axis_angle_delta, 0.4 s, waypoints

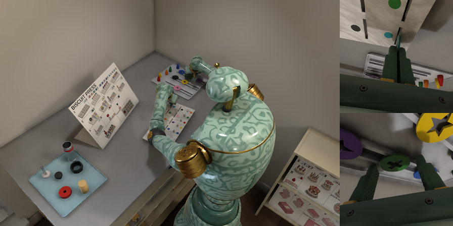R 604 -519 24, 40 -30 -87, 61 79 0, 60. L 507 -188 66, 11 -50 -86, 98 20 1, 2. Base. Camera -213 740 1215, 42 -54 -73, -77 -64 2

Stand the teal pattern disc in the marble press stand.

right position: 0.1 0.0 0.0
left position: -0.1 0.0 -1.8; rotation: 0.67 0.75 -0.03 0.6; gripper: 0.0
base: 0.0 0.0 0.0
